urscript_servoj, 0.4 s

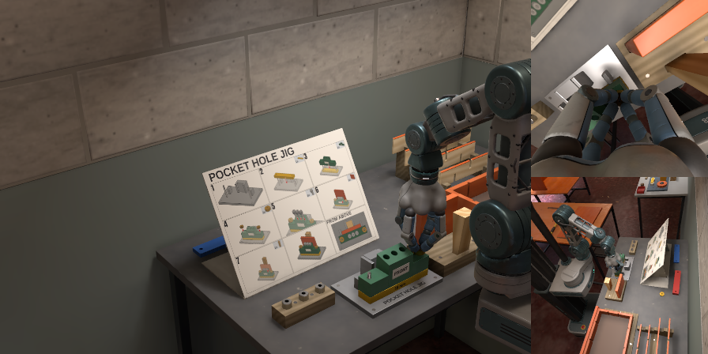R joints -68 83 -5 138 0 47 163, 360 93 98, 0 1 -100, -100 -5 0, 13, tips 0 -17 158, 16 0 157, 0 15 158, -16 0 158. Torso joints 575. Base. Camera -401 1237 926, 67 -60 -44, -68 -73 -4
servoj([-1.1864, 1.4432, -0.0786, 2.4131, -0.0065, 0.8117, 2.8440])
rq_move(234)
set_thumb([0.000, -0.017, 0.158])
set_index([0.016, 0.000, 0.157])
set_middle([0.000, 0.015, 0.158])
set_ring([-0.016, 0.000, 0.158])
set_torso([0.575])
set_base([0.000, 0.000, 0.0000])

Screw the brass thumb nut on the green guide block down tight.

servoj([-1.1411, 1.3909, -0.1139, 2.4392, -0.0009, 0.8228, 2.0305])
rq_move(226)
set_thumb([0.000, -0.016, 0.157])
set_index([0.017, 0.000, 0.158])
set_middle([0.000, 0.019, 0.158])
